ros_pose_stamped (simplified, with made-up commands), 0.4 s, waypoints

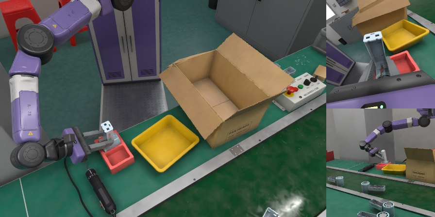R 779 -78 89, -47 73 -49, 88 43 -19, 35. Camera 1284 59 802, -65 9 -75, 13 99 0
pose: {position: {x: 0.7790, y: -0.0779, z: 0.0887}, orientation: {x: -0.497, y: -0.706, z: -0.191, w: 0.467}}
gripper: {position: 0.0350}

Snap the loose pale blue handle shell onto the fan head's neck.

pose: {position: {x: 0.7790, y: -0.0780, z: 0.0867}, orientation: {x: -0.497, y: -0.706, z: -0.192, w: 0.467}}
gripper: {position: 0.0152}
